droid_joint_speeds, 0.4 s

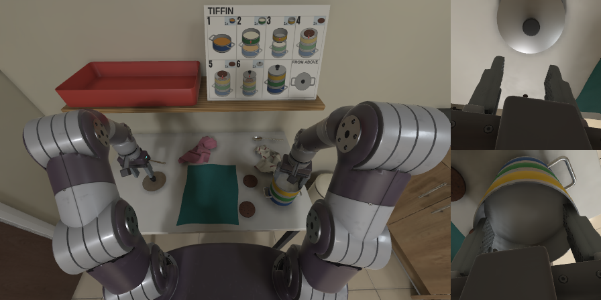R joints 10 17 -1 127 0 37 8, 373 -246 135, 0 0 -100, -32 -95 0, 84. L joints 23 18 22 96 0 45 -23, 419 343 115, -1 0 -100, 0 -100 0, 50. Torso joints 584. Base. Head 0 48. Camera 21 0 708, 67 0 -74, 0 -100 0

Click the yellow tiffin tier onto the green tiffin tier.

[0.00, 0.02, 0.02, 0.00, 0.00, -0.04, 0.00, 0.00, 0.00, 0.00, 0.00, 0.00, 0.00, 0.00, 0.00, 0.47, 0.000, 0.000, 0.000, 0.000, 0.00, 0.00]
